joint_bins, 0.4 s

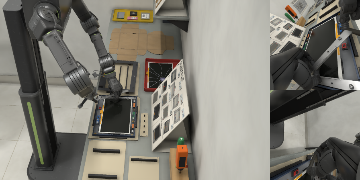R joints 57 49 -131 108 49 2 -61, 246 -109 63, 39 32 -86, -61 80 2, 22, tips 11 15 104, 12 63 105, 5 38 53, -8 35 47, -18 35 43. L joints 20 19 -75 87 12 -40 22, 350 -50 27, 0 0 -100, -60 80 0, 3, tips 15 -28 90, 15 -50 91, 5 -36 62, -8 -34 55, -18 -33 50. Torso joints 925. Base. Camera 511 -1559 1340, -2 77 -64, 100 5 2

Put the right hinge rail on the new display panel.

129 129 127 130 128 127 128 24 128 128 128 128 128 128 128 128 128 128 128 128 128 128 128 129 130 129 134 129 124 128 9 128 128 128 128 128 128 128 128 128 128 128 128 128 128 128 128 128 128 128
